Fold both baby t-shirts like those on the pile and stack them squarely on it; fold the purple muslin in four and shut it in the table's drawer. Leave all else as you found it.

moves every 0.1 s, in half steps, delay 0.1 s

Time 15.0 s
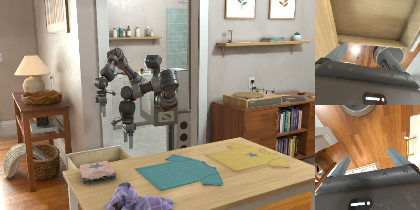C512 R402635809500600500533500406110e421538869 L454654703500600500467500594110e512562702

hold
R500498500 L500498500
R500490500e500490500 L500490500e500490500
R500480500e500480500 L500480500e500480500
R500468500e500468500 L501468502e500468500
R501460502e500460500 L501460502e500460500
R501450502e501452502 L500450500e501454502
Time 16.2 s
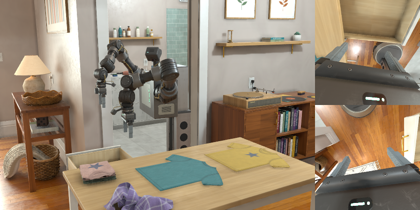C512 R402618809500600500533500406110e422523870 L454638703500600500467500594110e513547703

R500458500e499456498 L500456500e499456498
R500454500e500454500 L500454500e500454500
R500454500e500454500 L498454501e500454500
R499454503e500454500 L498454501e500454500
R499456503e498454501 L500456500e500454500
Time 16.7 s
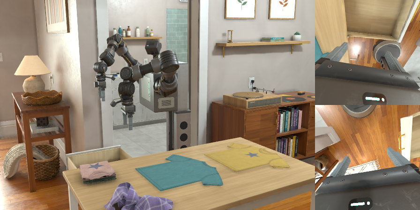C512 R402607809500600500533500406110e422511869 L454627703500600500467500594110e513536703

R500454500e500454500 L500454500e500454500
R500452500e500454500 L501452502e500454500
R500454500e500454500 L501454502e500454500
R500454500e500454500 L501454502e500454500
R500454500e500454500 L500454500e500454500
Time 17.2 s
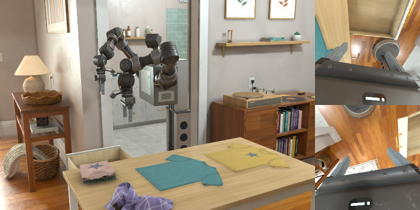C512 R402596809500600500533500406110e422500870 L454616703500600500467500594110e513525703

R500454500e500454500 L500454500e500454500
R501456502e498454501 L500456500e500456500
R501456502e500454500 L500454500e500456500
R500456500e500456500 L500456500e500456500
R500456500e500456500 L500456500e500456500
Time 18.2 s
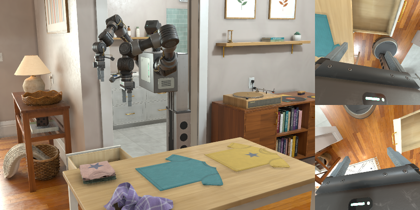C512 R402574809500600500533500406110e422478869 L454594703500600500467500594110e513503703

Le499492498
L500498500
hold
hold
hold
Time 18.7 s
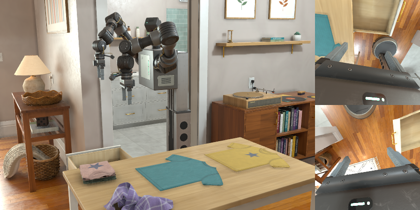C512 R402572809500600500533500406110e421475869 L454592703500600500467500594110e512500702

R498498501
B500500504
B500500513
B500500525
R503500498 B500500537
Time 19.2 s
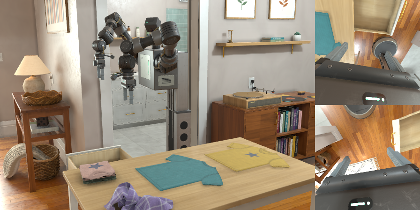C512 R403572807500600500535500406110e421475868 L458592702500600500465500594110e514500702

L505500497 B500500547
B500500556
R503498498 B500500564
R502498499 L503498501 B500500570
B500500576
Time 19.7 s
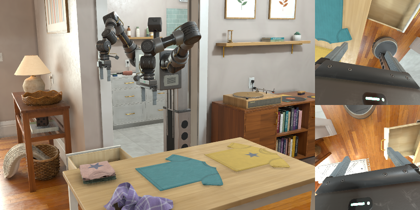C512 R414572787500600500553500415110e420475852 L489592694500600500447500585110e542500706

B500500578
B500500579
B500500579
B500500576
B500500573
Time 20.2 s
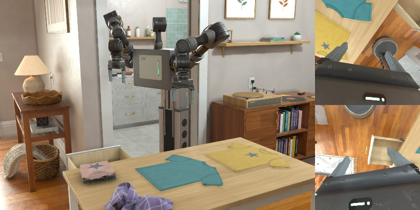C512 R437572762500600500575500434110e423475826 L536592695500600500425500566110e582500722

B500500565
B500500559
B500500549
L496498500 B500500539
B500500528
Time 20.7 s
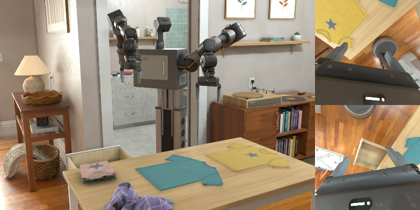C512 R459572749500600500588500452110e432475807 L569592705500600500412500548110e611500743

R497500502 B500500516
R494500501 L496500500
hold
hold
hold
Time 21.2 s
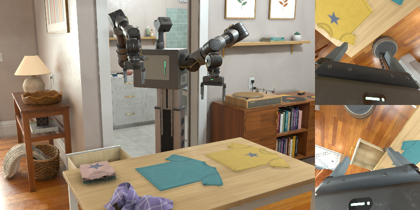C512 R462572747500600500590500456110e434475803 L574592708500600500410500544110e616500748

hold
hold
R498500501500504500500
R495500503500508500500
R490498506500516500500
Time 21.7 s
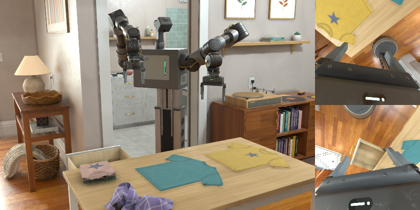C512 R462572747500600500589500454110e434475803 L574592708500600500410500544110e616500748

R486498508500524500500
R482498509500532500500
R478498511500536500500
R478498511500538500500
R478498511500538500500
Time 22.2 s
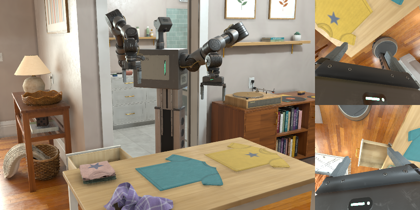C512 R458572749500600500576500435110e430475804 L574592708500600500410500544110e616500748

R478498511500538500500
R478498511500538500500
R479498512500536500500
R479498512500536500500
R478498511500538500500
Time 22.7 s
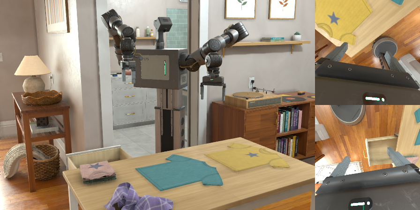C512 R453571752500600500551500414110e424475805 L574592708500600500410500544110e616500748

R478498511500538500500
R478498511500538500500
R478498511500538500500
R477498509500538500500
R478498511500538500500
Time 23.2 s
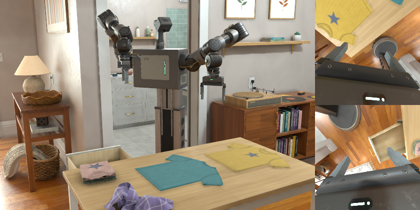C512 R448571754500600500520500402110e417476807 L574592708500600500410500544110e616500748

R478500511500538500500
R478500511500538500500
R480500510500536500500e485498509
R480498510500536500500
R478498511500538500500
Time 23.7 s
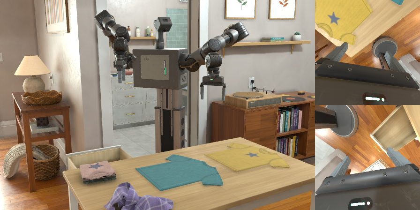C512 R443571756500600500488500401110e412476809 L574592708500600500410500544110e616500748

R478500511500538500500
R477500509500538500500
R477500509500536500500
R477500509500538500500
R478500511500538500500
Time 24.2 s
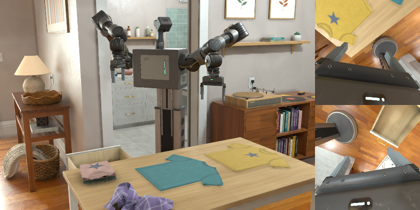C512 R437571759500600500454500411110e406477812 L574592708500600500410500544110e616500748

R480498510500538500500
R478498511500538500500
R477500509500538500500
R477500509500536500500
R477500509500538500500e488500512
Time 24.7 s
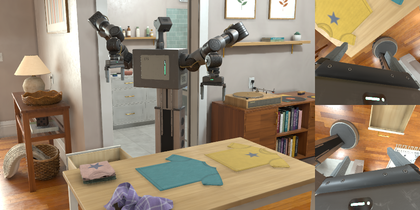C512 R432571761500600500430500428110e401478814 L574592708500600500410500544110e616500748

R480500510500536500500
R478500511500538500500
R478500511500538500500
R477500509502538499500
R477500509502536499500
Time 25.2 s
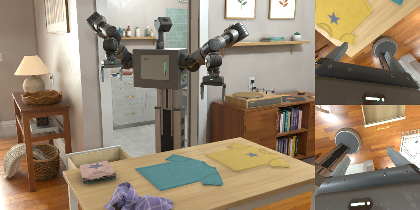C512 R427571763500600500411500454110e397479817 L574592708500600500410500544110e616500748

R477500509501538502500
R479500508501538502500
R479498508500538500500
R479498508500536500500
R477500509500536500500
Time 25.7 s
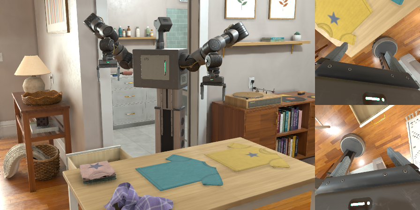C512 R421571765500600500401500485110e393480819 L574592708500600500410500544110e616500748

R476500510500538500500
R477500509500538500500e488502514
R479500508500538500500e489500513
R479500508500538500500
R479500508500536500500
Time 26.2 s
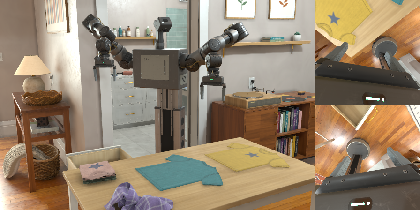C512 R416571767500600500401500517110e389481822 L574592708500600500410500544110e616500748

R479500508500534500500
R481500507501530502500
R487500505501522502500
R493500504500514500500
hold
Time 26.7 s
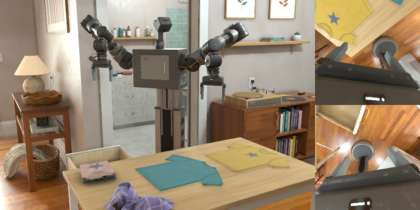C512 R411571769500600500409500541110e386482824 L574592708500600500410500544110e616500748

R498500501
hold
hold
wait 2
L501500502
L504500502501500502500
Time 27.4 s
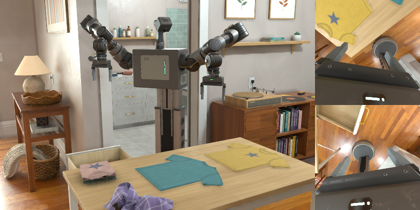C512 R411571769500600500409500543110e385483824 L574592708500600500410500544110e616500748

L508500505500502504500
L509500507501502506500
L510500508502502508500e524508516
L511502510502502511500e526510520
L512504512503504512500e533516524
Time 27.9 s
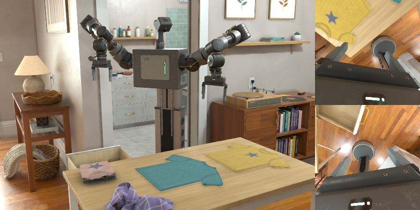C512 R411571769500600500409500542110e385483824 L576592709495600501411496545110e620502750

L510506517505506516500e538524524
L509508518504508519500e539528526
L505510520503508521500e542534528
L501514521503510524500e542542528
L494516522504514526500e540546525
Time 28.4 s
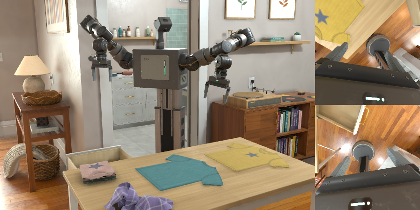C512 R411571769500600500409500542110e385483824 L578594713480598504415481550110e629508757

L487518524503516528500e539554523
L477518523501518530500
L466518525501522532500
L457520526498526536500
L446518527497528539500e526582508
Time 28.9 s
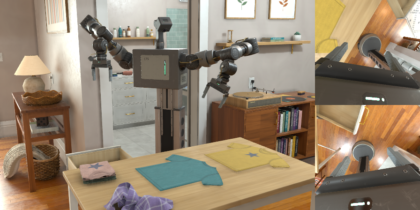C512 R411571769500600500409500542110e385483824 L573598719457590511432460562110e638521762

L435514524497532541500e520588498
L425510526495536543500e508592486
L418506523492538542500e496584477
L411500523488540542500e487582470
L407498523485542541500e479576461
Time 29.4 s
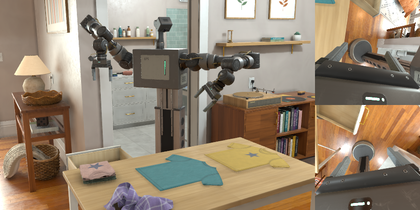C512 R411571769500600500409500542110e385483824 L556601725434571523470447579110e641542761

L403492521480544540500e467570452
L398488521476548538500e454562442
L398488521474548534500e445550435
L404486518472546531500e441534435
L406482519468548528500e433518430
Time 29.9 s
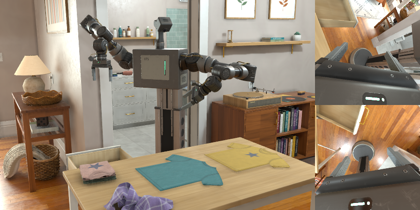C512 R411571769500600500409500542110e385483824 L532599730426555539519461590110e632559748

L408480522464550526500e426508430
L412478524462550523500e420494429
L418476526461550521500e418480433
L425476526459552517500e414460435
L433476524460550515500e415448439
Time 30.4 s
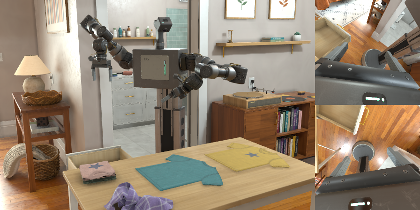C512 R411571769500600500409500542110e385483824 L508594736437556554565500576110e610557728

L441478521459550513500e415440448
L450478518459550510500e415426460
L458480516457550507500e417414466
L467480511457546502500e425408475
L475482505458544500500e426406486
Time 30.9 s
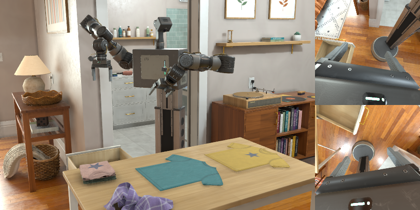C512 R411571769500600500409500542110e385483824 L497589740454570555588524542110e593543719

L483482499460542498500e432404496
L490482492461540497500e436402506
L496482486462538495500e443402513
L500480481463536492500e448404519
L503478477464532491500e451406527
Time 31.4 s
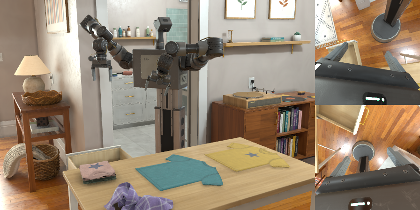C512 R411571769500600500409500542110e385483824 L494585738474587541596529500110e577520718

L506476475466530490500e458410532
L511474472469526491500e463418536
L514474473471522490500e469426537
L514474473473520490500e473432537
L514474473475518489500e476438538
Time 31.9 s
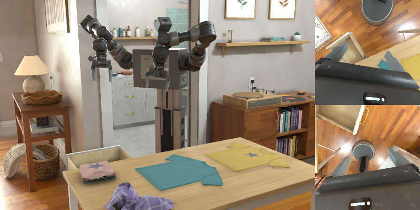C512 R411571769500600500409500542110e385483824 L496579732489597520594517471110e567499726

L514474473478516490500e479446536
L513474476480512491500e483454534
L514476480484510493500e486462532
L511482484487508494500e490468527
L509486488490506494500
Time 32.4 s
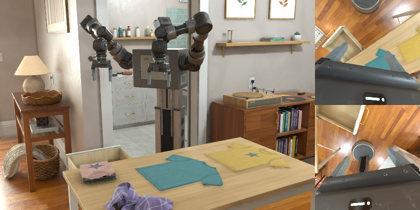C512 R411571769500600500409500542110e385483824 L499573726497600505591504458110e562486734

L507488491492504495500
L504492495
L502496496497502499500
hold
L500500500
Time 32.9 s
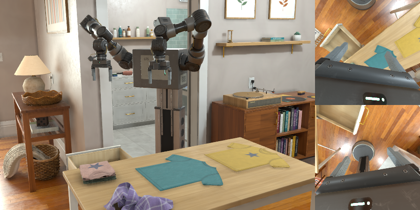C512 R411571769500600500409500542110e385483824 L501571724500600500590500456110e561483737

hold
hold
B502500502
B508500508
B518500516
B529501526
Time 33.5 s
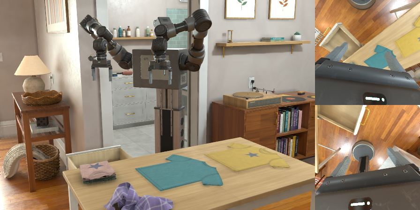C512 R412570766500600500409500541110e385483822 L502570723500600499590500457110e561483737

L501504490 B539501534
R500504488 B547502541
B554502547
B560503552
L503500501500498500500 B564503556
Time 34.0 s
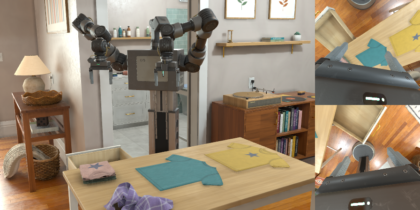C512 R417571725500600500403500525110e382483775 L513571698500600500596500472110e570483721

B568504560
B569504560
L502502496 B569504560
B567504558
R504498502 B563503554
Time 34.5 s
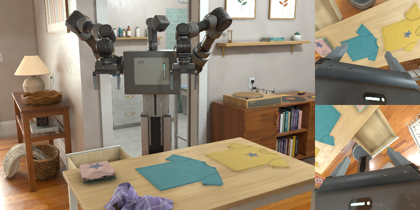C512 R433571678500600501400500505110e387483726 L533571671500600500600500493110e582483707

B559503550
B552503545
B544502539
B535501530
R497498507 B525501521
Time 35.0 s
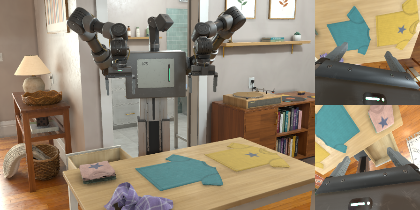C512 R454571641500600501401500488110e402483678 L554571651500600500599500510110e596483695

L495496508 B516501514
L494496506500502500500 B508501505
B513501501
B527501500
R500502493 B541501499
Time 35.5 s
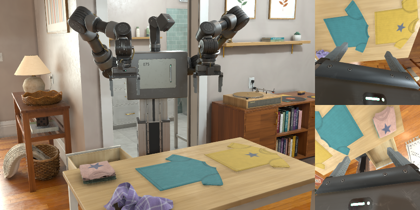C512 R460570632500600499401500484110e407483661 L558570646500600499599500513110e601483687

B546500496
B543500496
B531500498
B514500499
hold
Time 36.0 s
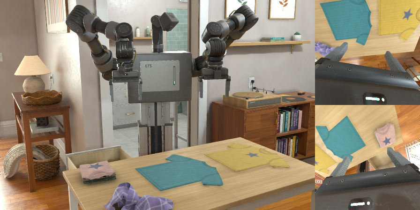C512 R462572609500600502401500485110e409483644 L561572622500600502599500513110e603483670

hold
hold
hold
hold
hold
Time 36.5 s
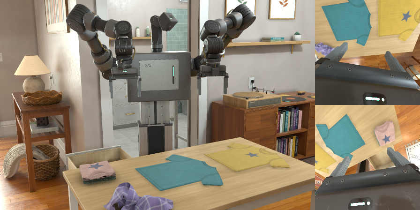C512 R461570614500600499401500485110e409483644 L560570627500600499599500513110e603483669

hold
hold
hold
hold
R502508496500502500500 L498508497500496500500
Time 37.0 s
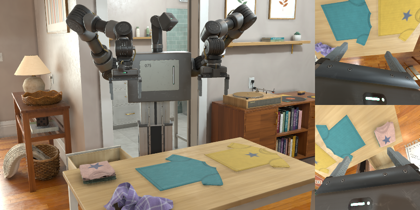C512 R462570613500600500401500485110e409483644 L560570626500600500599500513110e603483669

R504514495500506500494 L493514497500492500494
R505524504500512500500 L485524509500482500500
R505530513500516500489 L477530523500474500493
R507540516500522500500 L471540529500468500500
R509546515500524500494 L468548528500464500494
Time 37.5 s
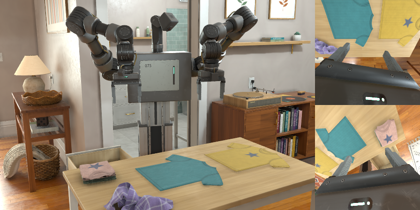C512 R463576614500600500400500494099e409485642 L557576628500600500596500526099e603485667

R513554513500526500500 L467554527500460500500
R512554512500526500494 L465554528500460500494
R511554514500526500500 L466552532500460500500
R509552518500526500495e510526478 L467552534500460500494e477524469
R509554518500526500500e512526477 L467552534500460500500e474524469
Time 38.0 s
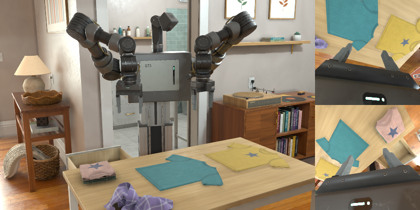C512 R465589617500600500401500516082e411492635 L549589635500600500582500557081e600491659

R509554515500526500494e513530476 L468556533501460502495e472526465
R510556513500526500500e514534473 L468556533501460502500
R510556513500526500494e515536475 L468556533500460500494
R509558515500526500500e515536475 L468556533500460500500
R507556516499526498494 L468556536500462500495
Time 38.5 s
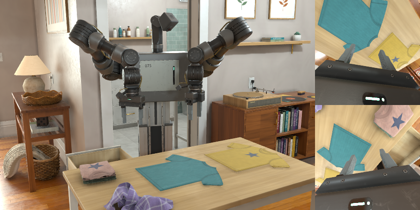C512 R468602621500600500407500538070e415500629 L541602643500600500558500581070e593498651

R507556516499526498500 L469558537500462500500
R507558516500526500495 L469558537500460500495
R509560515500526500500 L468560536500460500500
R508560514500526500494 L470560536500460500495
R508562514500526500500 L470560539500460500500
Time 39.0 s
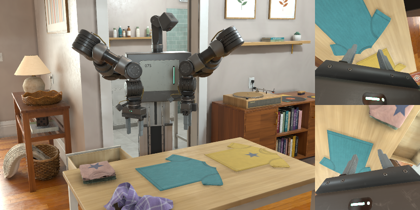C512 R470617625500600500418500557053e419510623 L533617652500600500528500596055e581508642

R507562516500524500494e525546480 L470560539500460500495
R507562516500524500500 L470562539500460500500
R507562516500526500494 L470562539500460500495
R506564515500526500500 L471564541500460500500e431562483
R506564515500526500495e506578483 L471564541500460500495
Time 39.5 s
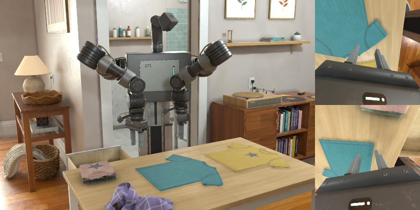C512 R471632628500600500433500574041e425522618 L525632661500600500494500600045e566523635

R506564515499526498500e505580485 L469564542498460501500e438576490
R506564515499524498495e510572489 L469562542498462501496e454594493
R506558515498522501500e512558493 L474558539500464500500e465598493
R507550512500520500500e514550496 L478552534500468500500e478596499
R505538509500514500500 L485538525500478500500e487572501
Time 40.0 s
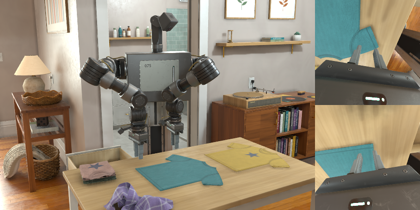C512 R473648632500600500449500586031e427540615 L518648671500600500462500593036e553543632

R501524506500508500500 L489524516500486500500e488540503
R500512504
R501502502500502500500 L498504504
hold
hold
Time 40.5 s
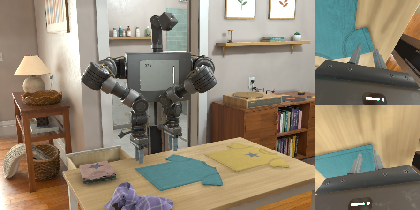C512 R473652633500600500454500589031e429545614 L516652674500600500454500589036e550553633

hold
R500510500 L500508500
R498518501 L500516500e512528500
R498524501 L500522500e515542502
R500522500 L502522499e518544503
